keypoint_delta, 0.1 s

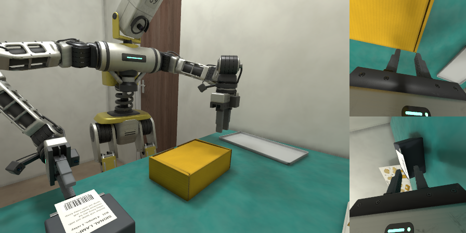R -226 248 356, 66 31 -69, -21 95 22, 30. L 171 168 602, 0 100 0, 67 0 74, 35. Base. Camera 1129, 1 22 98, 100 -3 0

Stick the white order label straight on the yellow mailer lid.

R520500484501499500501499500 L500500500 B500500500
